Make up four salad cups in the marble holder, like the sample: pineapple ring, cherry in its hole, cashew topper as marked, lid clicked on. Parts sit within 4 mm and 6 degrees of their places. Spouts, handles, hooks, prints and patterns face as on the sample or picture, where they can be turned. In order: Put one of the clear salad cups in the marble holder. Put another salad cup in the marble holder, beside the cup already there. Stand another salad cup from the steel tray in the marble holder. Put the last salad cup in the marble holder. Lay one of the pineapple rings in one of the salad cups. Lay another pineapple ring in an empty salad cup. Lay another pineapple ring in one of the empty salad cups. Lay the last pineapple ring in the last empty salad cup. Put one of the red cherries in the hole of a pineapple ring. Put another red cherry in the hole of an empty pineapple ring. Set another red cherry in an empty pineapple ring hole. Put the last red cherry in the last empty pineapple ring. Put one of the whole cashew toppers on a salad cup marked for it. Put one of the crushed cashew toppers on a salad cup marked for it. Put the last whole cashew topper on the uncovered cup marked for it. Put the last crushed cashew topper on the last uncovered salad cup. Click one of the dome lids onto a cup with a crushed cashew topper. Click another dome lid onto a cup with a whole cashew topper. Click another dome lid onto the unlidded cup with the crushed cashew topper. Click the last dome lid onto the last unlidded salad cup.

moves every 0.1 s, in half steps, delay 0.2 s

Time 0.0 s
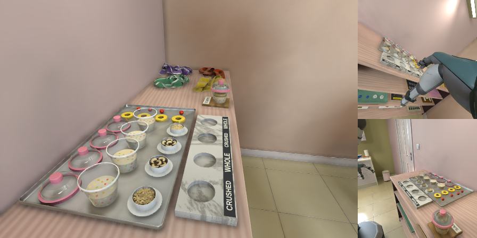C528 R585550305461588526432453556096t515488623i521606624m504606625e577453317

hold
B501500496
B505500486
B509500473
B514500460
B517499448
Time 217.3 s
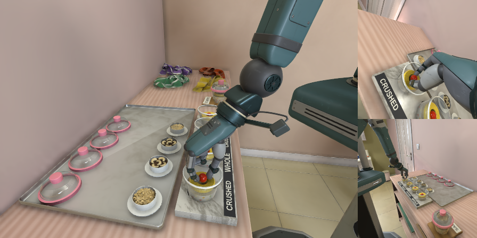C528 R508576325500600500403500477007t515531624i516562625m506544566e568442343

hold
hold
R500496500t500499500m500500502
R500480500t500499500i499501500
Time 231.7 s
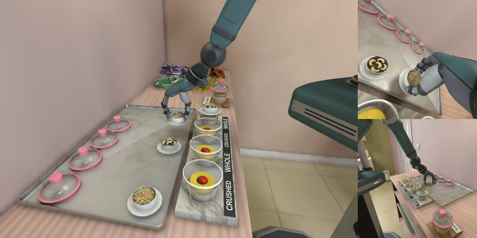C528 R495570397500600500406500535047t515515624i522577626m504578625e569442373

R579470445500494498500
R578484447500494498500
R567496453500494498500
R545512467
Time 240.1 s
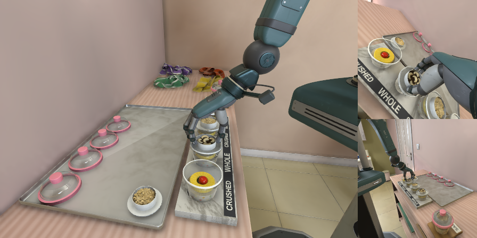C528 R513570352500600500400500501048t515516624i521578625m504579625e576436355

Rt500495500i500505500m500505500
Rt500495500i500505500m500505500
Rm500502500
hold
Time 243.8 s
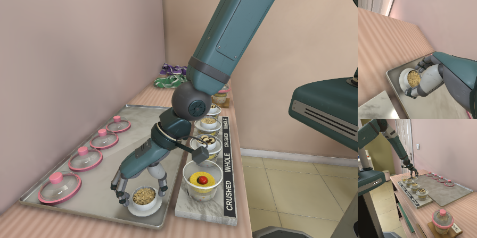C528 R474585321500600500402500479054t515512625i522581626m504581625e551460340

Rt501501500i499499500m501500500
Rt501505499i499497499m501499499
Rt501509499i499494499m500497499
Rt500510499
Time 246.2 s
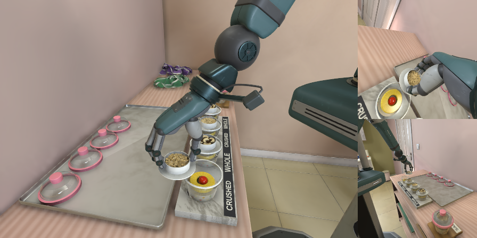C528 R499561324499600500402499478048t515514624i521577625m504577625e576437345

R533524502
R514530499
R504530499
R500526500
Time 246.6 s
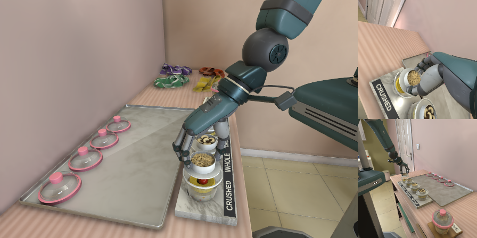C528 R507565325500600500403500478048t515514624i521577625m504577625e577436345

R500522500
R500512500
hold
hold
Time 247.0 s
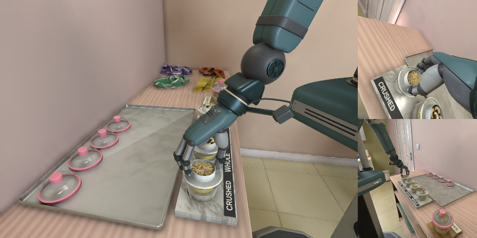C528 R507570325500600500403500478048t515514624i521577625m504577625e573438344

hold
Rt500509499i500495500m500497500
Rt500503500i500498500m500499500
Rt500499500i500501500m500501500
Rt500497500i500503500m500503500
Rt500495500i500505500m500505500
Ri500505500m500506500
Rt501498500
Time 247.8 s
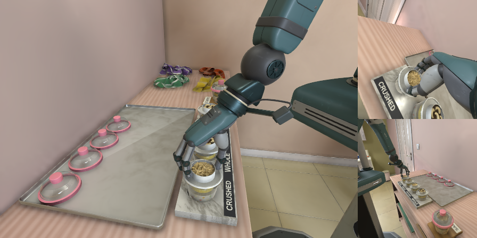C528 R507570325500600500403500478054t514511624i521581626m504580625e573438344

hold
R500496500
R500480500m501500500
R496464501
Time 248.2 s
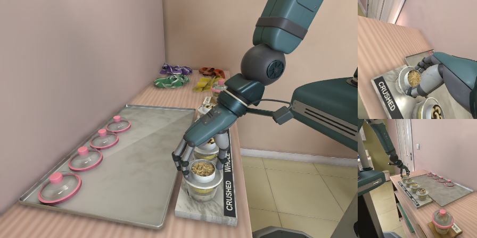C528 R507570325500600500403500478060t515509625i521584626m503584625e573438344

R478462502
R454468504500502500500t500506500i500494500m500494500
R424484506500504500500t500502500i500499500m500499500
R402500508500506500500t500506500i500497500m500498500
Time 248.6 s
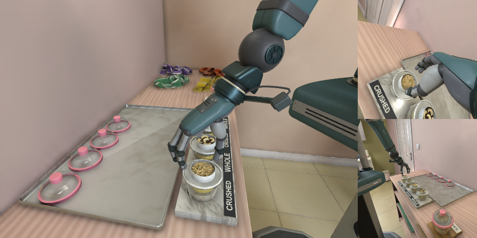C528 R502562325500600500402500478057t515510625i521582626m504583625e577436346

R394510511500506500500i500495500m500495500
R394512511500506502500t500504500m500495500
R396512509500506502500t500504500i500495500m500495500
R394512509500506502500t500504500i500496500m500495500
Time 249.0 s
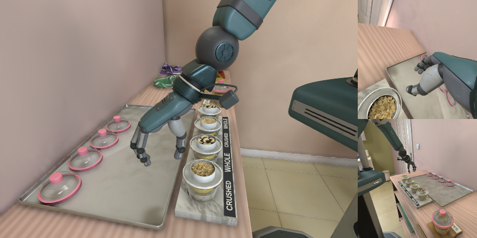C528 R480564327501600500402501483047t515516625i521577626m504578625e565444345

R394512511500506502500t500504500
R394512511i500497500m500499500
R394512509500504502500i500499500m500499500
R394514509498504502500
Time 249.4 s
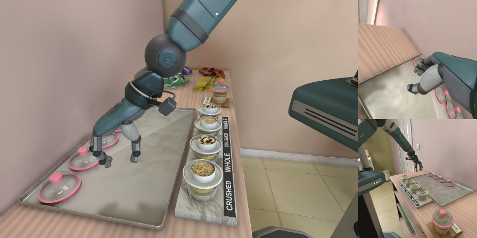C528 R457566329501600500401501486038t516520625i521573626m504573625e552457346

R394514509500504502500
R394512509500504502500
R402514510
R414518508
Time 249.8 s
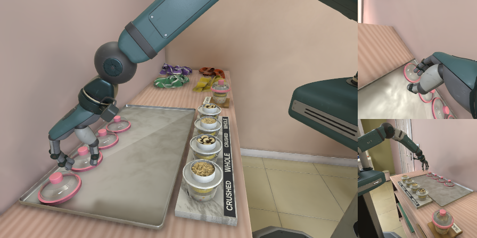C528 R433569331501600500401501489037t516520625i521572626m504573625e540477346

R442516505
R470514503498502502500
R488508502
R496506501
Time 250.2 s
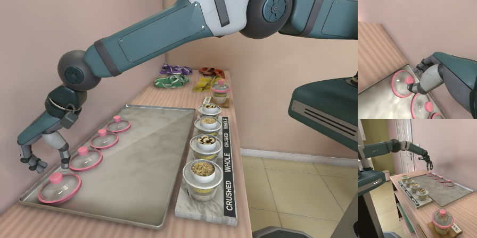C528 R420572332501600500400501490037t516520625i521572626m504573625e534498347

hold
hold
hold
R500510500
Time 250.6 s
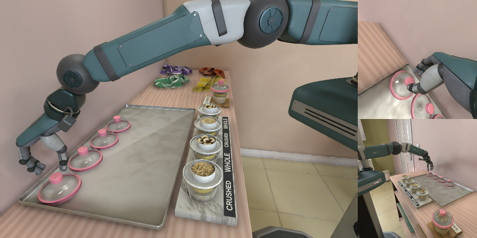C528 R420573332500600500400500491037t516520625i521572626m504573625e534500347

R500520500
R500524500
R500522500
R502520500
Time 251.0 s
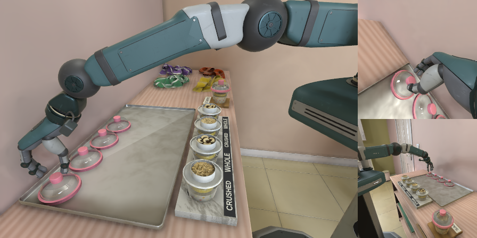C528 R420577332500600500400500491037t516520625i521572626m504573625e533502347

R500516500
R500510500
R502504500
hold
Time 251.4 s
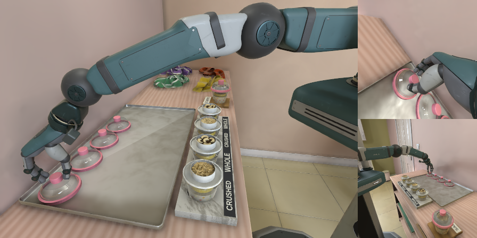C528 R420580332500600500400500491037t516520625i521572626m504573625e533505347

Rt500505500i500494500m500495500
hold
Rt499505500i500494500m500495500
Rt499505500i500494500m500495500
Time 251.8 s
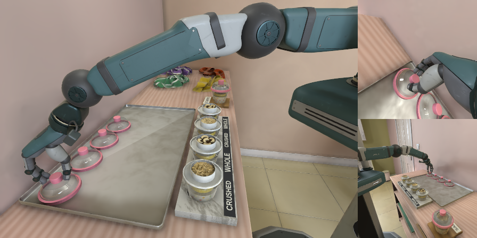C528 R420580332500600500400500491030t516524625i521568626m504569625e533505347

Rt500505500i500494500m500495500
Rt500505500i500494500m500495500
Rt500503499i500497499m500499499
Rt501508498i499495498m500499499
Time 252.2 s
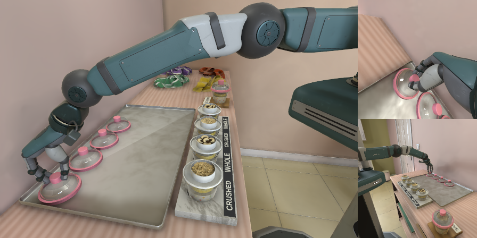C528 R420580332500600500400500491022t515527625i521563626m504564626e533505347

Rt501514496i499493497m500497498
Rt501515496i499491497
R500494500i500490497m500495498
R500482500
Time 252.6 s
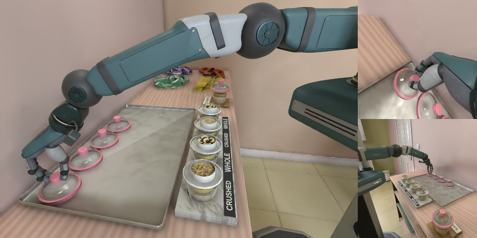C528 R420580332500600500400500491020t515528624i521562625m504564625e533505347

R500466500
R500452500
R500448500
R502454500
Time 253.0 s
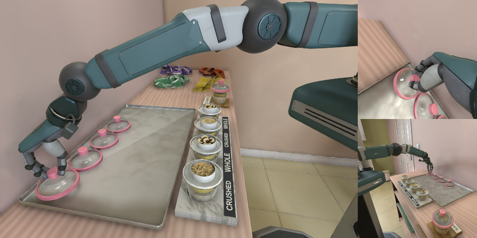C528 R420574332500600500400500491019t515528624i522562625m504564625e534500347

R502470502
hold
R500498500
hold
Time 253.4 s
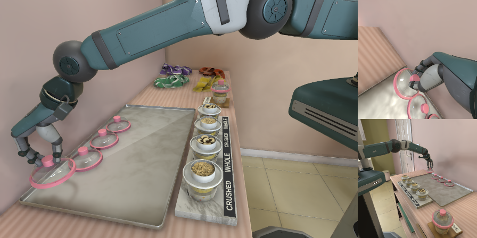C528 R420567332500600500400500491019t515528624i522562625m504564625e534496347

hold
R518496499
R540492497500498500500
R566486494
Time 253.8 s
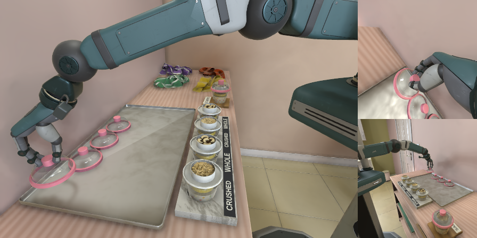C528 R421567332500600500400500491019t515528624i522562625m504564625e535493347

R586484494500498500500
R598484492500496500500
R602484492
R602484492500496498500
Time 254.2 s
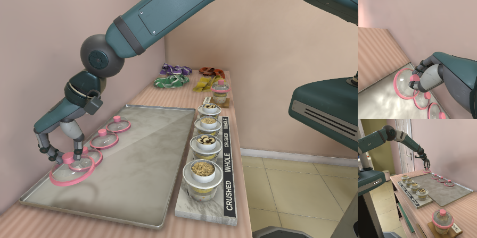C528 R438564330499600500401499488019t515528624i522562625m504564625e544469346

R602486492
R602486492499496496500
R602484492501496496500
R602484492502494498500
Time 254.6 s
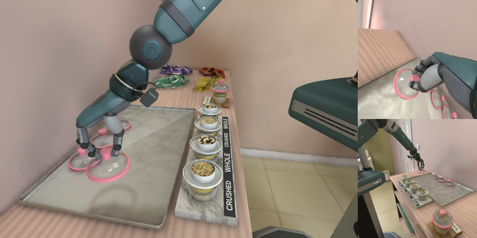C528 R460560328499600500401499486019t515528624i522562625m504564625e556452346

R602484492
R602484490500496498500
R600486490500494498500
R594488491502494498500
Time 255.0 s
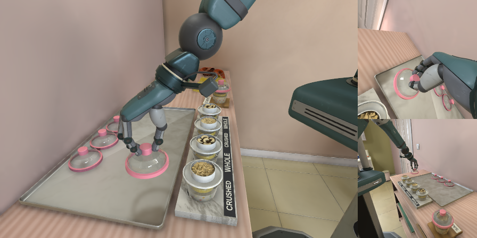C528 R483556327499600500402499482019t515528624i522562625m504564625e571440346

R588490490499494496500
R575496490500496498500
R562504493500496498500
R538520495
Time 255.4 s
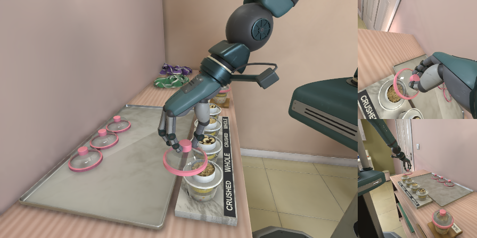C528 R502554325499600500402499478019t515528624i522562625m504564625e583433347

R516532497
R506534499
R502528500
R500522500
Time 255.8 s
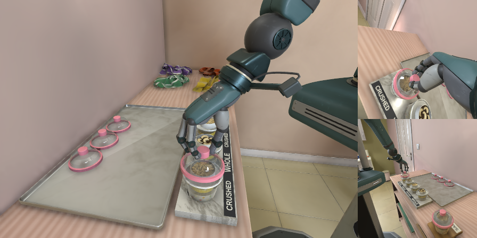C528 R507560325500600500403500477019t515528624i522562625m504564625e582433346

R500518500
R500512500
hold
hold
